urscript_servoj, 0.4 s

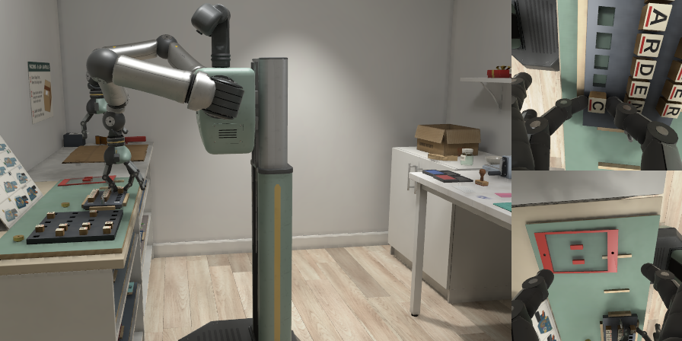R joints 144 49 -146 99 -75 30 -54, 512 -411 202, -1 -1 -100, -100 -1 1, 100, tips 0 -59 145, 23 101 130, 0 58 147, -23 102 129. L joints 108 -3 -110 102 -66 16 14, 407 -75 55, -5 1 -100, 100 0 -5, 18, tips 0 19 145, 23 -77 145, 0 -17 146, -23 -78 145. Torso joints 659. Base. Camera 216 1772 454, -15 -97 -19, -99 16 0
servoj([2.5193, 0.8604, -2.5567, 1.7302, -1.3111, 0.5194, -0.9387]) # right
rq_move(53) # right
set_thumb([0.000, -0.059, 0.145]) # right
set_index([0.023, 0.101, 0.130]) # right
set_middle([0.000, 0.058, 0.147]) # right
set_ring([-0.023, 0.102, 0.129]) # right
servoj([1.8788, -0.0440, -1.9212, 1.7727, -1.1543, 0.2777, 0.2423]) # left
rq_move(219) # left
set_thumb([0.000, 0.019, 0.145]) # left
set_index([0.023, -0.077, 0.145]) # left
set_middle([0.000, -0.017, 0.146]) # left
set_ring([-0.023, -0.078, 0.145]) # left
set_torso([0.659])
set_base([0.000, 0.000, 0.0000])

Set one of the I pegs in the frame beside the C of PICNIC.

servoj([2.5189, 0.8590, -2.5558, 1.7305, -1.3113, 0.5199, -0.9373]) # right
set_thumb([0.000, -0.060, 0.145]) # right
set_index([0.023, 0.103, 0.129]) # right
set_middle([0.000, 0.059, 0.147]) # right
servoj([1.9445, 0.0731, -1.8871, 1.8571, -1.1914, 0.3251, 0.2097]) # left
rq_move(208) # left
set_thumb([0.000, 0.021, 0.145]) # left
set_index([0.023, -0.091, 0.138]) # left
set_middle([0.000, -0.020, 0.146]) # left
set_ring([-0.023, -0.091, 0.138]) # left
set_base([0.000, 0.000, -0.0005])
